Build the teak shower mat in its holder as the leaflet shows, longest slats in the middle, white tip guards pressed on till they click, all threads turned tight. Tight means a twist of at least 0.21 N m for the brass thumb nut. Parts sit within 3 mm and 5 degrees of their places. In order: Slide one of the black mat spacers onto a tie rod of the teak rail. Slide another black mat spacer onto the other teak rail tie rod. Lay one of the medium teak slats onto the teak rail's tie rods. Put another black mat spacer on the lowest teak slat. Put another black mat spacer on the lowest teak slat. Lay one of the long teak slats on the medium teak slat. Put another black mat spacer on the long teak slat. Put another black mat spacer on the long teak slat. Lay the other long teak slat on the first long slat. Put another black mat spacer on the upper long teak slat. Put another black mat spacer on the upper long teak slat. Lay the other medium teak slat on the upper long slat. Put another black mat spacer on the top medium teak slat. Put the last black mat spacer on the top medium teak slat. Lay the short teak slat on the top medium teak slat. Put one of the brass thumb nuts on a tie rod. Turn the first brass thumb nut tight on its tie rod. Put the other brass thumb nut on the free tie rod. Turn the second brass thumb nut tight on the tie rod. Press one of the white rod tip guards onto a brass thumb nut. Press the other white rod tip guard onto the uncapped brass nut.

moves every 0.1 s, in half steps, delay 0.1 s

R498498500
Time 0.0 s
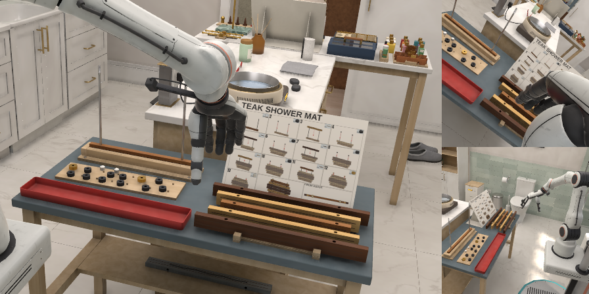C523 R495628530500600501521499598136t521485675i530648677m506649678r482650673l460647646e399525477

Ri499500500m500498500
Ri497500500m500473498r500485502l500497502
Ri494500500m501437479r501441491l502469509
Ri493500499m502424446r502417458l509424494
Rm503446440r503431425l510415454
Rm502478458r502470436l506447436
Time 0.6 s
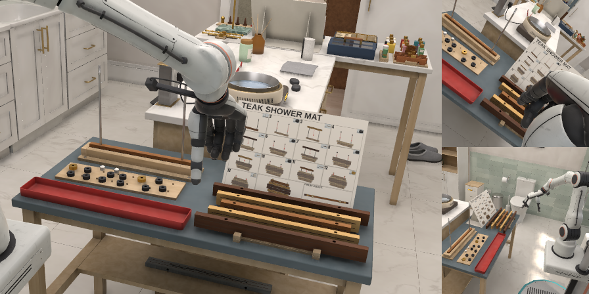C523 R495628530500600500521499598109t521484675i524647677m507583653r483587660l464607655e399525477

Rm501495484l501486452
Rm500499491r501500492l500500482
Ri500501500m500500494r501500497l501502492
R492498507t500506501i500496500
R484492517500498500500t500511501i500490500
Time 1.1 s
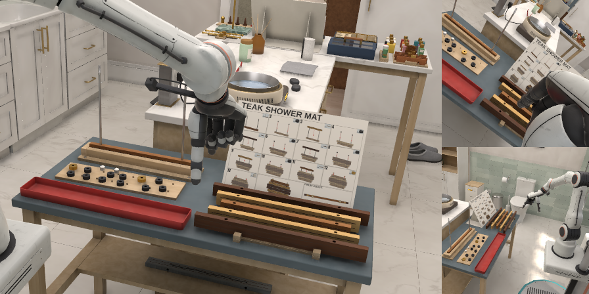C523 R495628530500600501521499598097t521484675i522643678m509562607r486557595l469554588e399525477

R470484534500496502500t500513501i500488500
R456478550500496502500t500513500i500489500
R443472563500496502500t500512500i500488500
R438470568502494502500t500512500i500488500
R435468572501494504500t500513500i500489500
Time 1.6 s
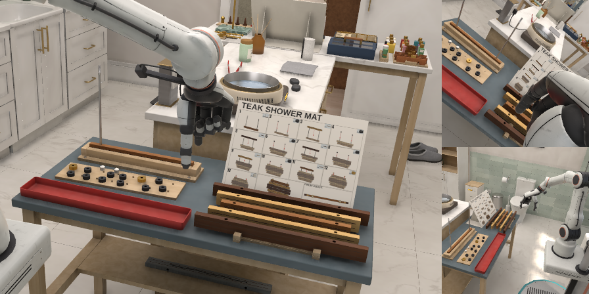C523 R486624541499600500518500598069t522503677i522626678m509562606r486557594l470556585e394524477

R434468570501494504500t500512500i500488494
R430466567501494504500t500510499i500488488
R427466562501494504500t500509494i501488481
R422466557503494505500t500510486i501490485
R418468550503492503500t501508483i502490491
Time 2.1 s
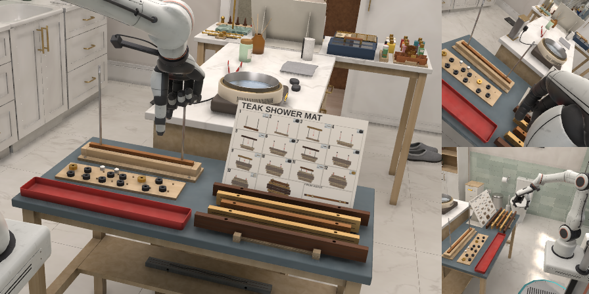C523 R467615560496600499513501599040t522522675i522604665m509562606r486557594l470556585e386523476

R413468542503492505500t500503491i501497497
R411468534501494504500t501505491i500497499
R410466529501494504500t501510495i500497500
R408468529503494505500t500502501i501497499m500500499r500500499l500500499
R412470526501494504500t500507500i501490497m500500496r500500496l500500497
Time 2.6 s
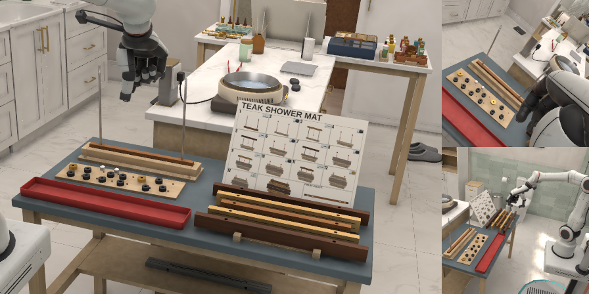C523 R444607571494600500506501600024t523534656i524595656m509561606r486557594l470556585e377524469

R419472523501494506500t501500498i500499500m500501500r499500500l500500499
R435476519m500500501l500500501
R456482513501498504500t501500499r500500502
R476490507502498502500t500504499i500498500l501500500
R491496504t501510497i502491497m500500496r500501497l501500497
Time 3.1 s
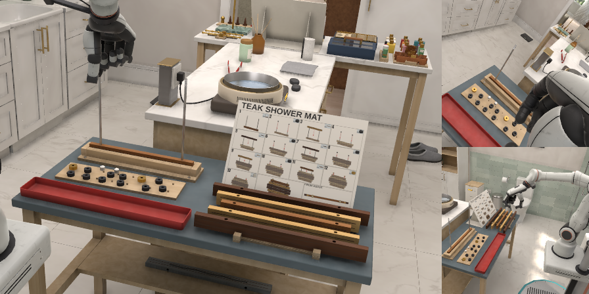C523 R424600577491600499502501600019t524537655i524593656m509562605r486557594l469556585e374525462

Rt500502500i500501501m500500501r500500501l501500500
Ri499504501r500500501l500500501
hold
B504499499
Rt500499500 B514497497
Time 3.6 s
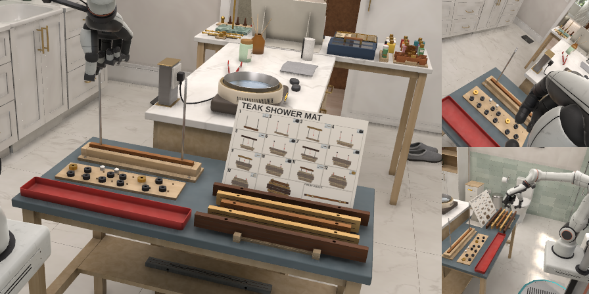C523 R423600578491600500502500600016t524541655i524593656m509561606r486557594l470556585e374525462

R502500500 B527493494
B539490492
B549487490
B556485488
B559485487
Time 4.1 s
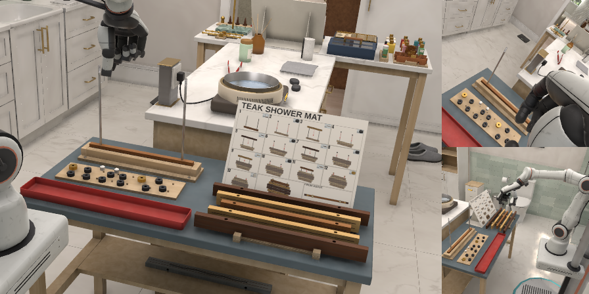C523 R433600591491600501504500600017t524539655i524594656m509561606r486557594l470556585e381525476

B558485487
B554486488
B548487490
B538490492
B526494495
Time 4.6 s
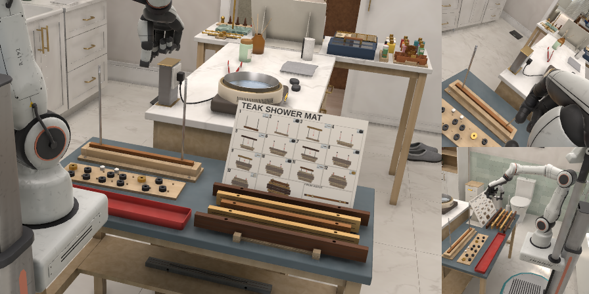C523 R453600617490600501508500600017t524540655i524594656m509561606r486557594l470556585e396525504

B512497497
hold
hold
hold
hold
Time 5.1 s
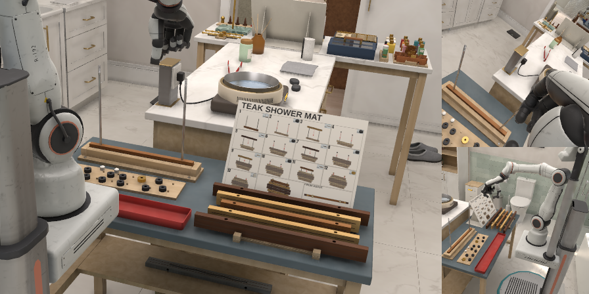C523 R458599621490600501510500600017t524540655i524594656m509561606r486557594l470556585e400525510

hold
hold
hold
R500502500
R500512500e500512500
R500522498e500524500
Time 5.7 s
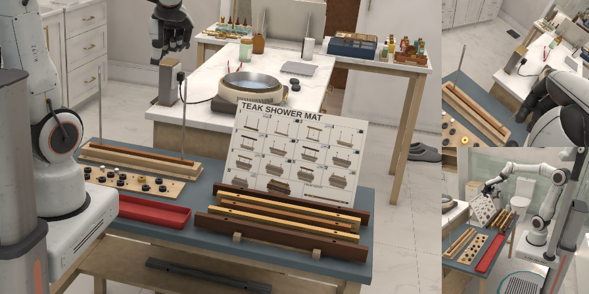C523 R458600622491600501510500600017t524540655i524594656m509561606r486557594l470556585e400525510

R500532498e500534500
R500538500e500538500
R500546500e500540500
R500548498e500540500
R500542498e500540500
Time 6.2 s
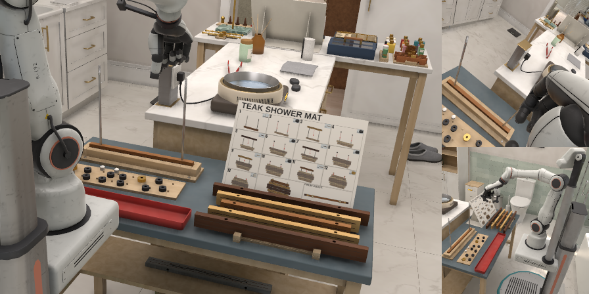C523 R458611622491600501510500600017t524540655i524594656m509561606r486557594l470556585e400533510

R500542500e500540500
R500540500e500542500
R500540500e500542500
R500540498e500542500
R500542498e500542500
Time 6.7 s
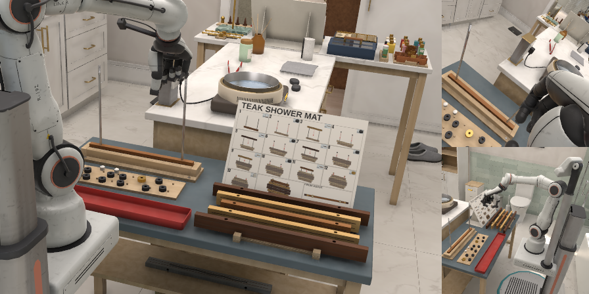C523 R458622622491600501510500600017t524540655i524594656m509561606r486557594l470556585e400545510

R500540500e500542500
R500540500e500542500
R498540500e500542500
R498540498e500542500
R500542498e500542500
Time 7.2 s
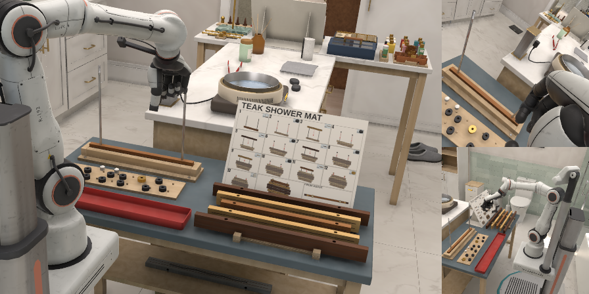C523 R458634622490600501510500600017t524540655i524594656m509561606r486557594l470556585e400556510

R500542498e500542500
R500542500e500542500
R500538500e500542500
R500540500e500542500
R500540500e500542500
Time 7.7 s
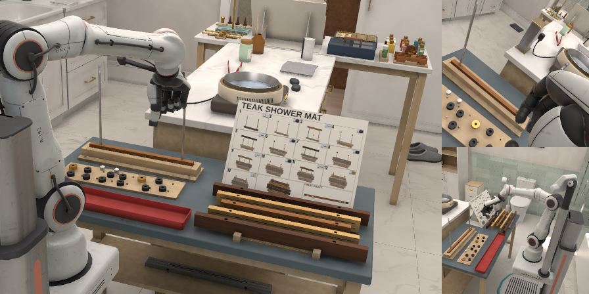C523 R458645622491600501510500600017t524540655i524594656m509561606r486557594l470556585e400567510

R500542500e500542500
R500542498e500542500
R500538498e500540500
R500532500e500540500
R500524500e500540500
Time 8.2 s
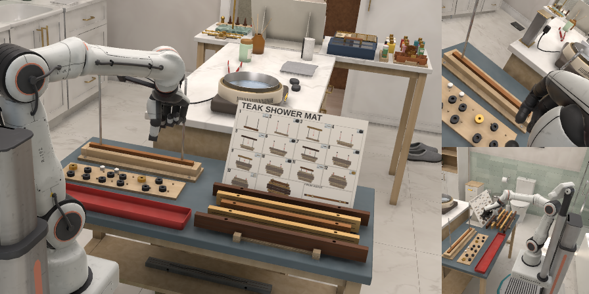C523 R458656622490600501510500600017t524540655i524594656m509561606r486557594l470556585e400578510

R500514500e500526500
hold
hold
hold
R500502498
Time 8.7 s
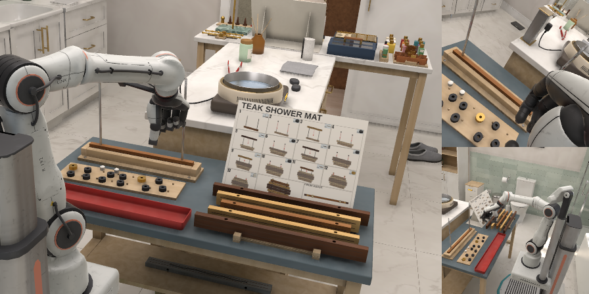C523 R458659622490600501510500600017t524540655i524594656m509561606r486557594l470556585e400584510

hold
R502504500
R503520503501502504500
R505542505502506509500
R506566510501510513500
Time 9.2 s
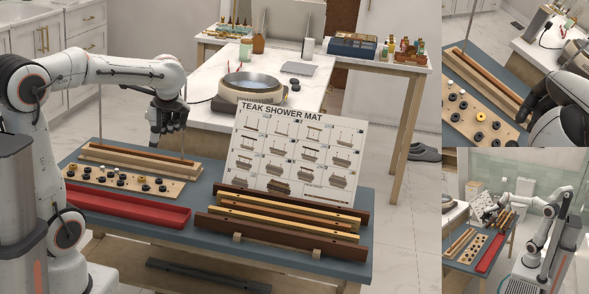C523 R458662622489599502511500599017t524540655i524594656m509561606r486557594l470556585e400584511

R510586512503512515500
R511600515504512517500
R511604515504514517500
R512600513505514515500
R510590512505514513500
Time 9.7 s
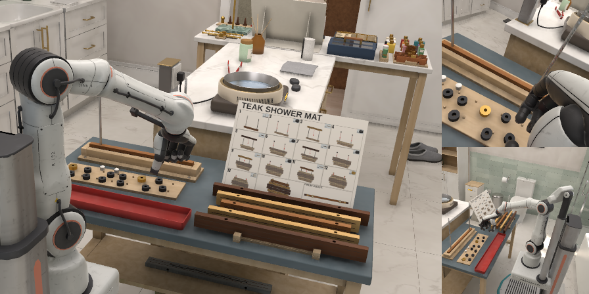C523 R460686626474596505521500598017t524540655i524594656m509561606r486557594l470556585e409583521

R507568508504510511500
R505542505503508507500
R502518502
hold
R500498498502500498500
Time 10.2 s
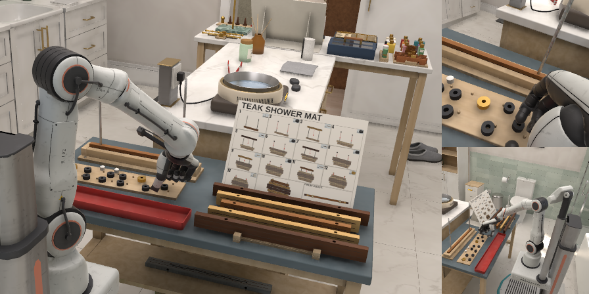C523 R461699628467594509528500596017t524540655i524594656m509561606r486557594l470556585e417583529

hold
hold
R503500513
R507500526
R510500531
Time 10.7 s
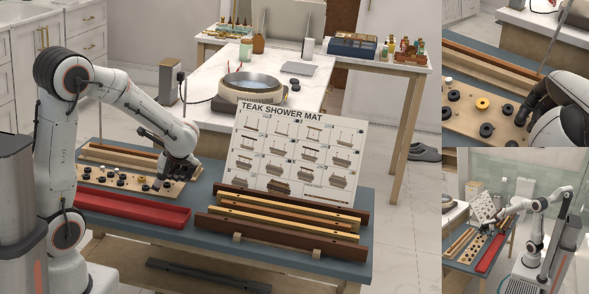C523 R462699630467594510528499596017t524540655i524594656m509561606r486557594l470556585e418583529

R509498526
R505498515
hold
hold
hold
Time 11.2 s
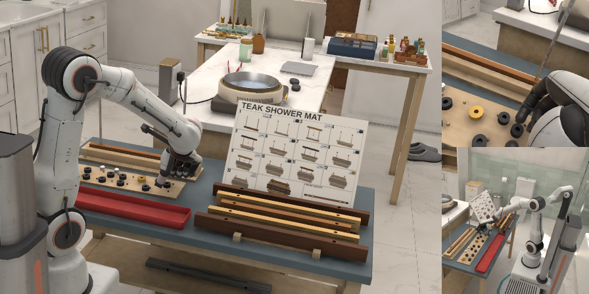C523 R464699635467594510528500596017t524540655i524594656m509561606r486557594l470556585e421584533

hold
hold
R500498498
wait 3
R504506509
R510512521
R511520525
